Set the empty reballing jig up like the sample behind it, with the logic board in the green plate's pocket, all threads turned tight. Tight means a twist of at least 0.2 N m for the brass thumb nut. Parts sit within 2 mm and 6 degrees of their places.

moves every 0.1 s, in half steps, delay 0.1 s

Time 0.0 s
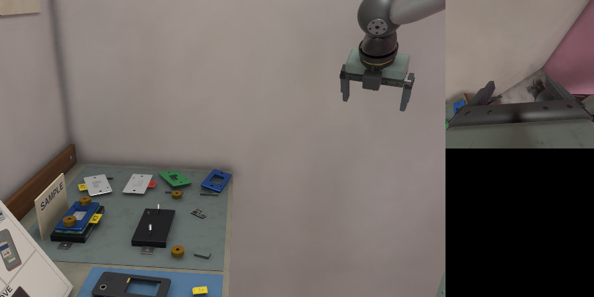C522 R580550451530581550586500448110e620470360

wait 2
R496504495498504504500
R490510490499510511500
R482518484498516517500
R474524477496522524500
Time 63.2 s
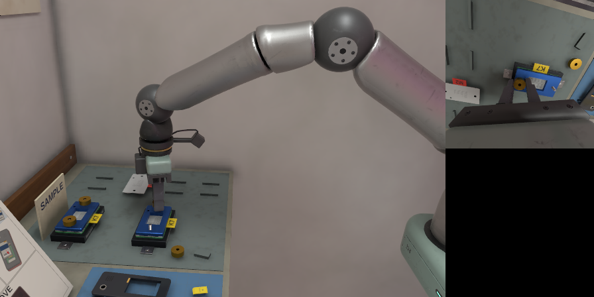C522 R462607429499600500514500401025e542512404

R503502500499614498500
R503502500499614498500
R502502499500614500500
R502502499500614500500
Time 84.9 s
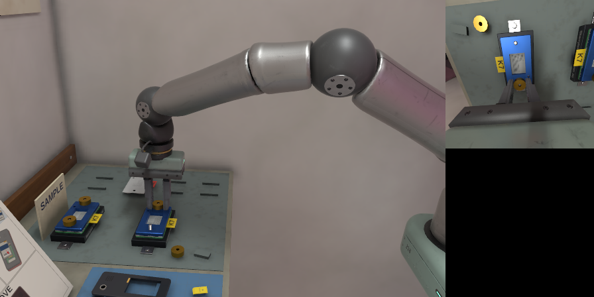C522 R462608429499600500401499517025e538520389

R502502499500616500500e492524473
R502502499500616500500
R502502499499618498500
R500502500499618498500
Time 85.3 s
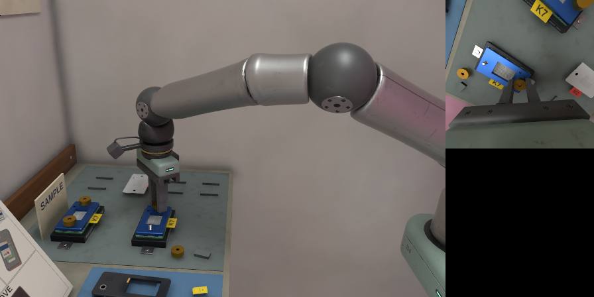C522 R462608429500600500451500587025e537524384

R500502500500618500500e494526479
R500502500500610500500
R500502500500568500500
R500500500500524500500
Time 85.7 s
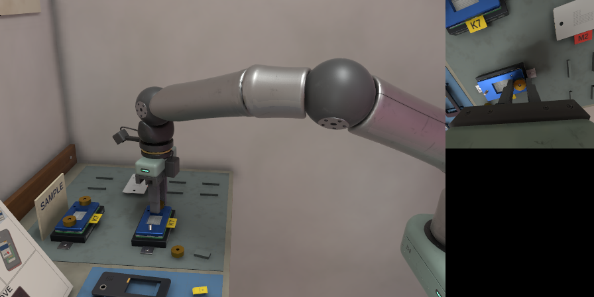C522 R462608429500600500536500593026e536529380

hold
hold
R500500500500500500515
hold
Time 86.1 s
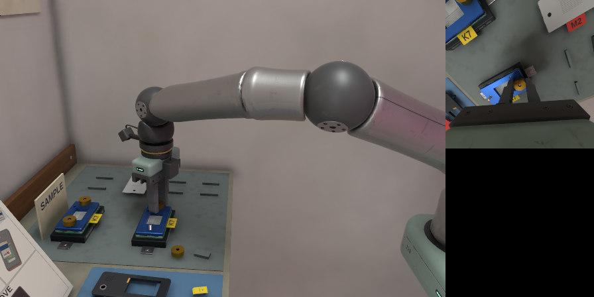C522 R462608429500600500545500589025e536529380

hold
hold
R502498499
R504482492
R506468485500494500500
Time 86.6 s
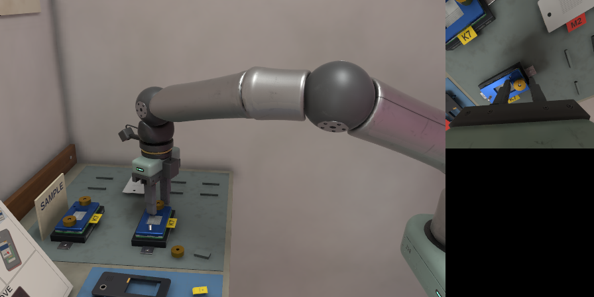C522 R462608429500600500546500589040e536529380

R508472481500466500500
R511486481500436500500
R509494483500416500500e512478493
R508496481500408500500
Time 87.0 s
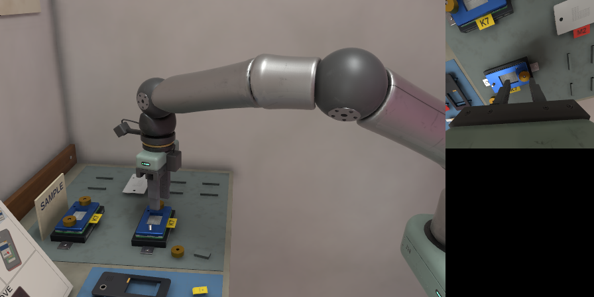C522 R464603425500600500521500598040e539524378

R508500478502404499500
R513500477500404500500
R513500474500404500500
R512498473500406500500
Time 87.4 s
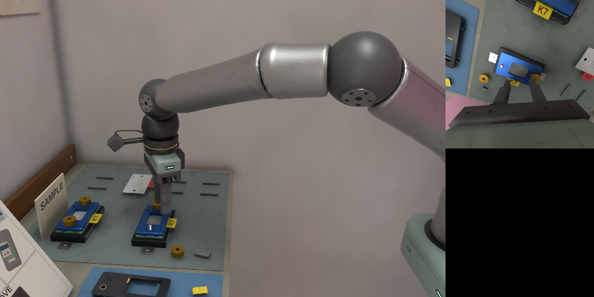C522 R466603420500600500451500587040e542518378

R512498470500404500500
R513500472500404500500e517476502
R513500472500404500500
R513500472500404500500
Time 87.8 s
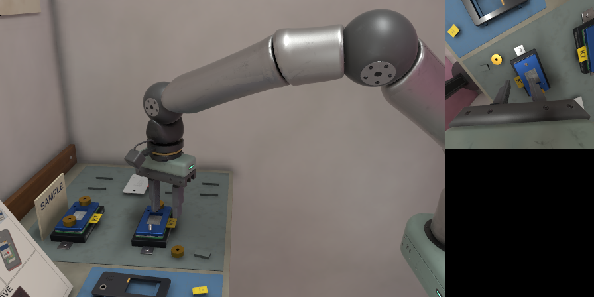C522 R469603414500600500405499532040e546512378

R513500474500406500500
R512500473500406500500
R512500473502404499500
R511500479502404499500
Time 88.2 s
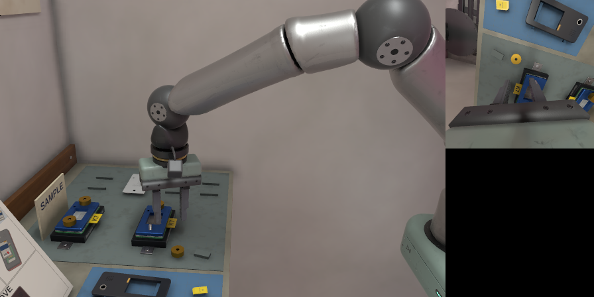C522 R472603408499600500408499461040e550506381

R509502483499404498500e508484514
R509502483499406498500
R509506480500414500500
R509510480500428500500
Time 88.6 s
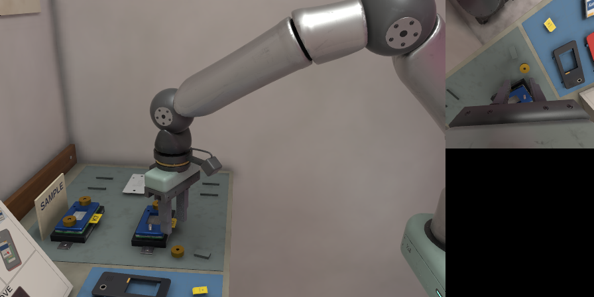C522 R474603404500600500458500409040e552502384

R509520480500458500500
R508532484500486500500
R506524488
hold
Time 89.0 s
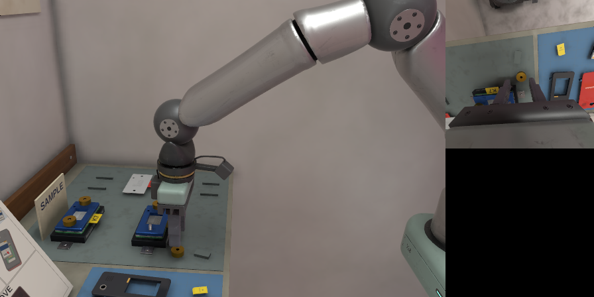C522 R476607399500600500492500400040e552501385

hold
hold
R498518501500504500500
R497534502500506500500
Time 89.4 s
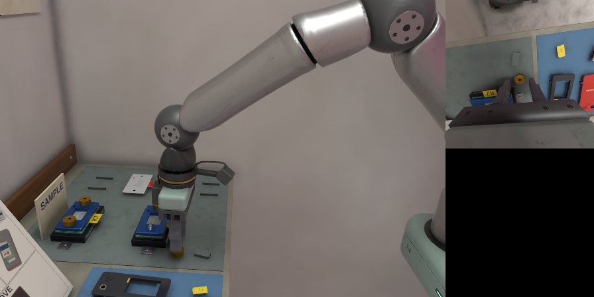C522 R477608399500600500491500400040e552502385

R498536501
R500524500
R500512500
hold
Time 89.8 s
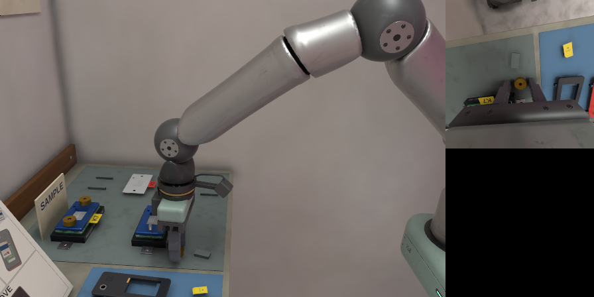C522 R476615399500600500489500401040e549505385

hold
R500500497500500500476
hold
R500500500
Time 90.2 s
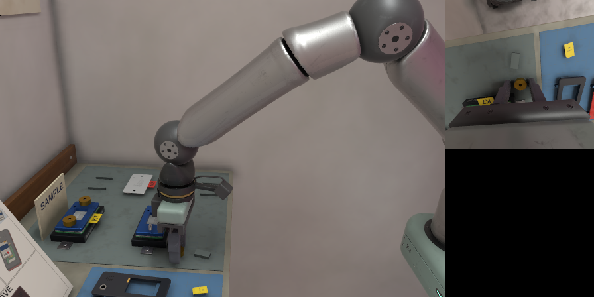C522 R476615399500600500489500401026e549505385

hold
hold
hold
R497480502
R492462506500496500500
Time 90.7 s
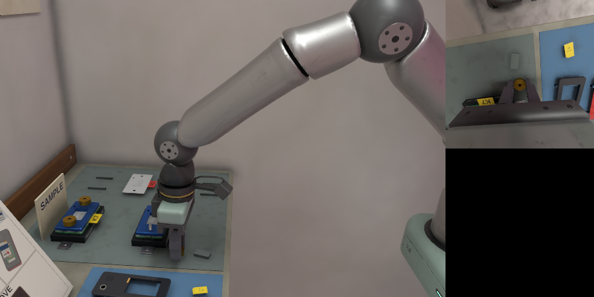C522 R476615399500600500489500401025e549505385

R489462509500472500500
R486474508500444500500
R488484507499422498500
R491488507499406498500
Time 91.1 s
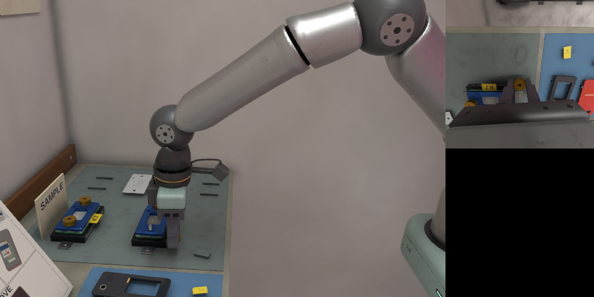C522 R474608401500600500511500401025e550503388

R489488509500400500500e498498530
R489488509500400500500e498500527
R486488508500398500500
R484486512498398501500
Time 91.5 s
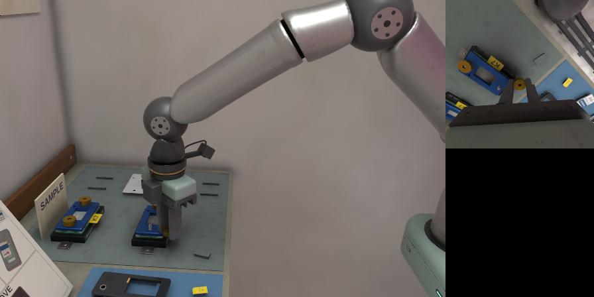C522 R471606402501600500575499434025e550503395

R483486511498400501500
R485486510500400500500
R483486511500398500500
R484488512500398500500
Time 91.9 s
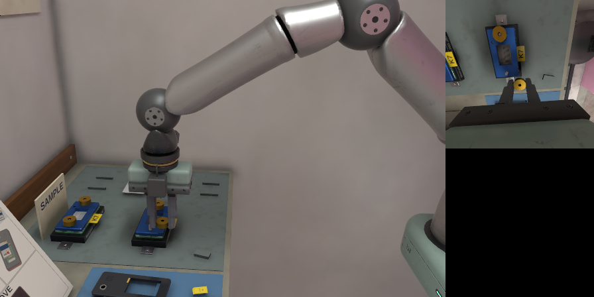C522 R468603405501600500600499506025e549503403

R484488512498398501500
R485486510498400501500e495508527
R483486511500400500500
R485488510500404500500
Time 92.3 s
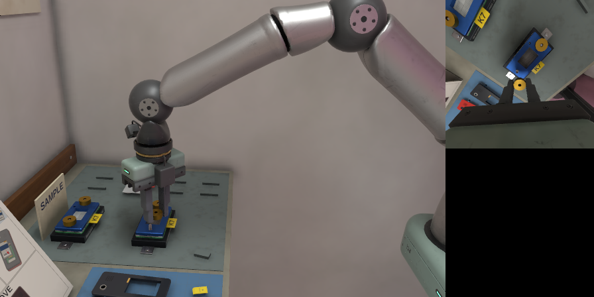C522 R464600407500600500567500574025e547505411

R487490510500422500500
R492492506500444500500
R494496502498470501500
hold
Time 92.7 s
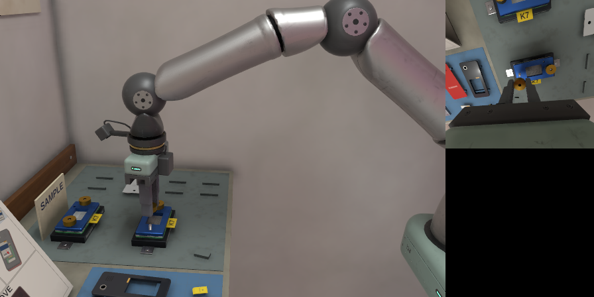C522 R462597409500600500514500599025e546508415

R500500500500500500500
hold
R500502500
R502514499
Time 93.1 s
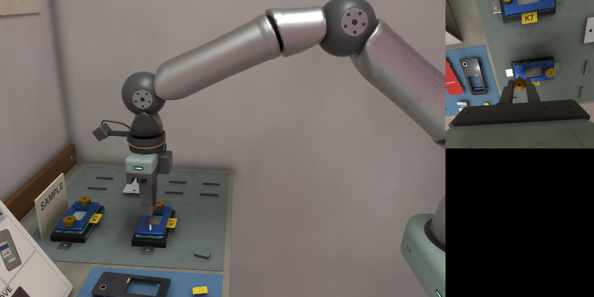C522 R461597409500600500510500600025e546508416

R500528497502498499500
R499534498
R499532498
R502524499
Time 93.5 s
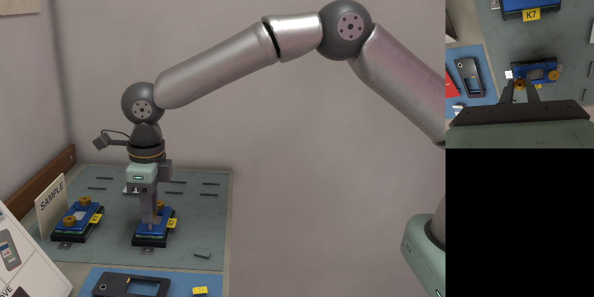C522 R461602409501600501509499600025e544510416

R500518500
R500510500
hold
hold
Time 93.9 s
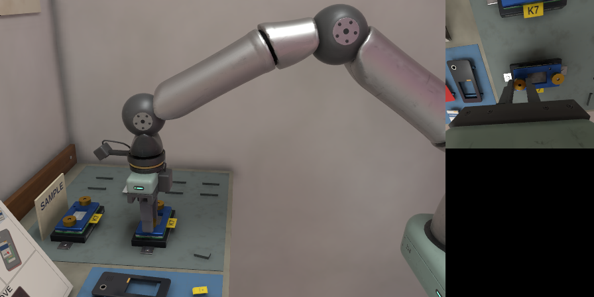C522 R461607409501600501509499600025e543511416

hold
R500504500
R500508500500508500500
R500508500500548500500
R500506500500590500500
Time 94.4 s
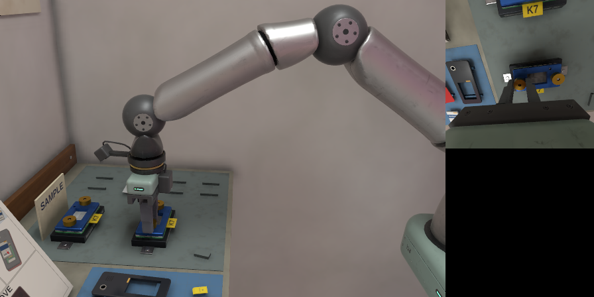C522 R461607409501600500511499599025e543512416

R500506500500610500500
R500506500501614502500e499496463
R500506500501616502500
R500506500500616500500
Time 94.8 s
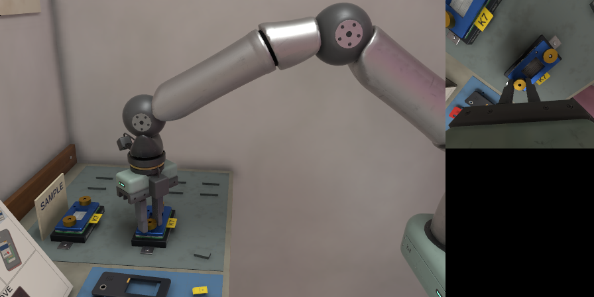C522 R461607409500600500577500564025e543511410

R500506500500614500500
R500504500500614500500
R500504500500616500500
R500504500500614500500
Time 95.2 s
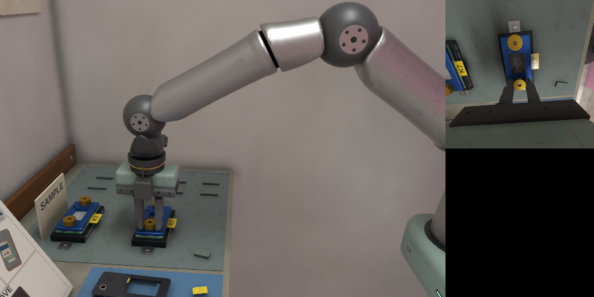C522 R461607409500600500599500483025e543510403

R500504500500614500500e497506461
R500504500500614500500
R500504500500616500500
R502504499500616500500
